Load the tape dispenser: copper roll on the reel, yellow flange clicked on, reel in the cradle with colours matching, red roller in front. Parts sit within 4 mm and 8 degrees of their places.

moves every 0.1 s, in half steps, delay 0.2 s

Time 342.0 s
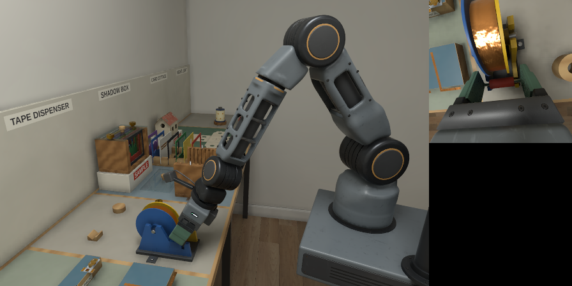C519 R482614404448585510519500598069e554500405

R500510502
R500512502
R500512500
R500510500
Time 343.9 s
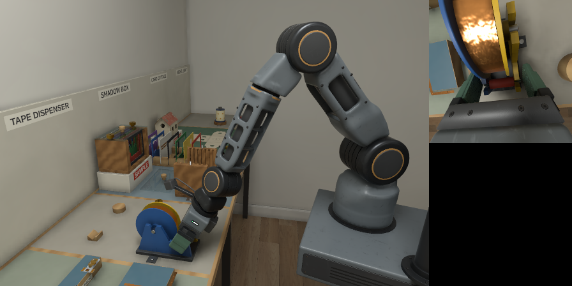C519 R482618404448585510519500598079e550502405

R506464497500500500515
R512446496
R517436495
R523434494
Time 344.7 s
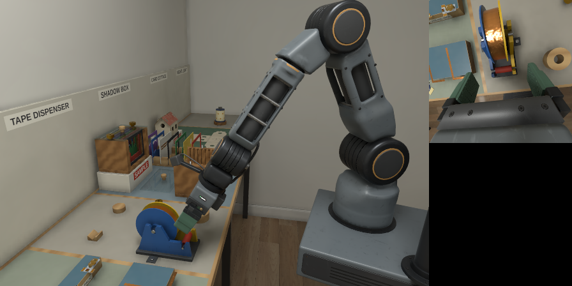C519 R489597402448585511520500598094e570491407

R506484499
R504492499
hold
hold
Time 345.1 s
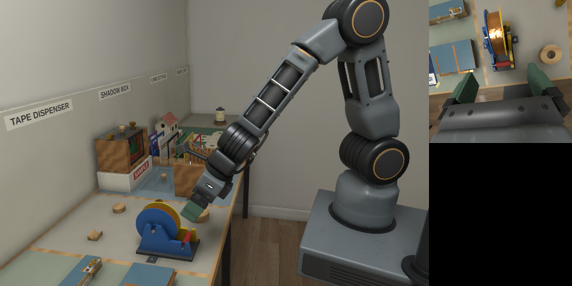C519 R491593402448585511520500598094e575489407

hold
hold
hold
hold
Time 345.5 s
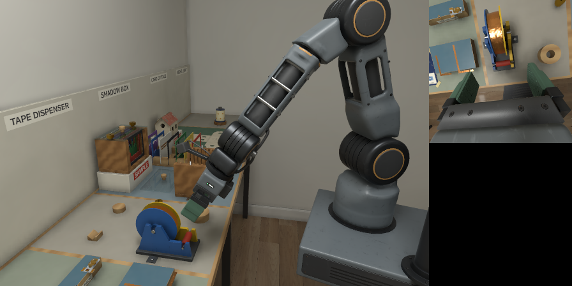C519 R491593402449585511520500598094e575489407

hold
hold
hold
hold
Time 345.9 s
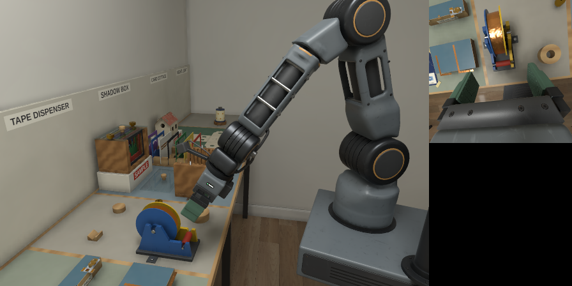C519 R491593402449585511520500598094e575489407

done
